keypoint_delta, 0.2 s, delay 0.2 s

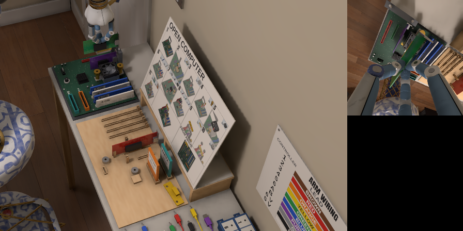R -156 1329 1358, 0 100 0, 41 0 -91, 0, tips 0 -7 146, 5 4 146, -6 4 145. Base. Camera 1516, 5 78 62, 100 -6 0

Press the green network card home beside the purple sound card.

R481556542486499531513500472t500526483i472482474m529482473 B500500500
